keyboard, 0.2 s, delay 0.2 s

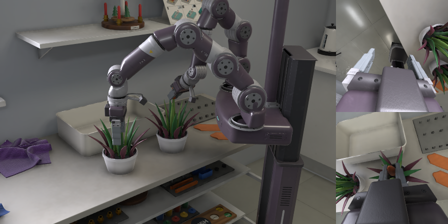R 38 648 1739, -44 71 56, 79 0 62, 21. L -162 639 1295, 0 100 0, 3 0 100, 94. Base. Camera 922, 1 39 92, 100 -2 0

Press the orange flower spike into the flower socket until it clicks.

R> a1 f1 x21
